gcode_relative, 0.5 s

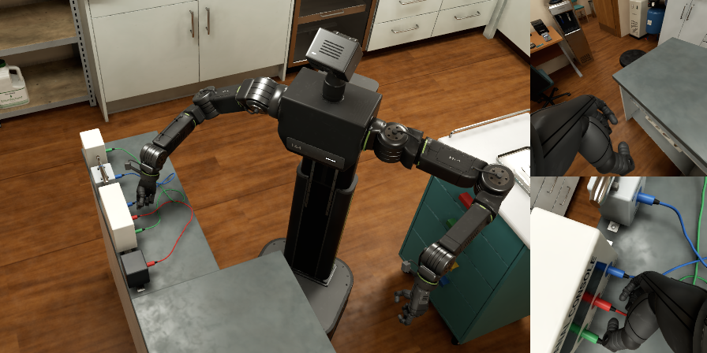R 401 -496 61, 81 29 -52, -38 -43 -82, 18, tips 14 18 90, 14 61 91, 5 36 62, -8 34 56, -18 33 50. L 442 399 202, -2 -52 -85, -77 -54 34, 18, tips 13 -18 90, 14 -61 92, 5 -36 62, -9 -34 55, -18 -33 50. Base. Camera 1400 335 1670, -62 -24 -74, -43 90 7

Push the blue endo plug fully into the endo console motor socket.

T1 G91 G1 X-36.2 Y30.7 Z76.3 A0.1 B0.0 C12.4 S18.7
T1 M100 (index) 0.8 -2.4 0.0
T2 G91 G1 X-0.5 Y0.2 Z0.1 A0.0 B0.0 C0.0 S18.1
M100 (base) -0.1 -0.3 -0.1
